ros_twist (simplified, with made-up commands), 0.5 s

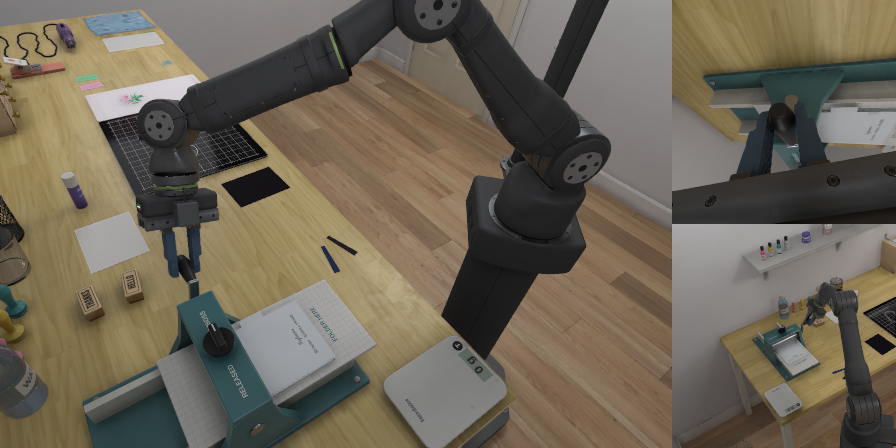R 365 -613 145, 46 14 -88, -69 68 -26, 24. Camera 754 -318 671, -72 -10 -69, -19 98 6

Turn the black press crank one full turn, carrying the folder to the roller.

twist: {linear: {x: 0.002, y: -0.003, z: 0.003}, angular: {x: 0.02, y: 0.02, z: 0.00}}
gripper: {position: 0.050}
